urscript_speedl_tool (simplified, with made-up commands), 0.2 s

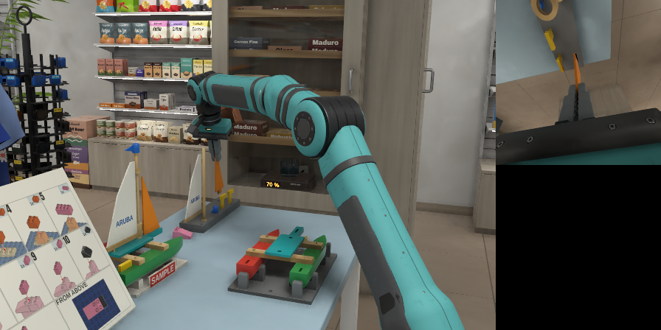R -92 333 1633, 12 94 32, -94 0 34, 3. Base. Camera 1258, 0 21 98, 100 -1 0

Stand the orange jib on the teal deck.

speedl(in_tool([0.005, -0.033, -0.081, 0.00, 0.00, 0.00]), a=5)
rq_move(255)
set_base([0.000, 0.000, 0.00])
